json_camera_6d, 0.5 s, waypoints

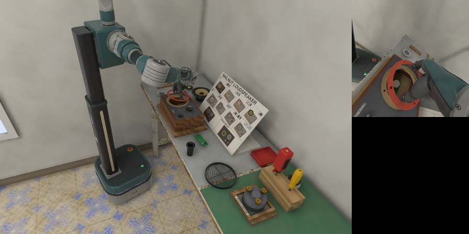R 15 -135 1401, -4 79 62, -36 -59 72, 83, tips 16 1 126, 24 100 125, 7 99 125, -10 41 66, -21 39 59. Base. Camera 898, 3 -79 -62
{"arm": {"position": [0.015, -0.135, 1.401], "rotation": [-0.931, 0.198, -0.305, -0.362, -0.587, 0.724], "gripper": 0.083, "thumb": [0.016, 0.001, 0.126], "index": [0.024, 0.100, 0.125], "middle": [0.007, 0.099, 0.125], "ring": [-0.010, 0.041, 0.066], "little": [-0.021, 0.039, 0.059]}, "base": [0.000, 0.000, 0.000]}

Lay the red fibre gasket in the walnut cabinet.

{"arm": {"position": [0.014, -0.124, 1.408], "rotation": [-0.928, 0.203, -0.312, -0.371, -0.585, 0.721], "gripper": 0.096, "thumb": [0.018, -0.038, 0.110], "index": [0.024, 0.111, 0.122], "middle": [0.005, 0.132, 0.115], "ring": [-0.010, 0.041, 0.066], "little": [-0.021, 0.039, 0.059]}, "base": [0.000, 0.000, 0.000]}
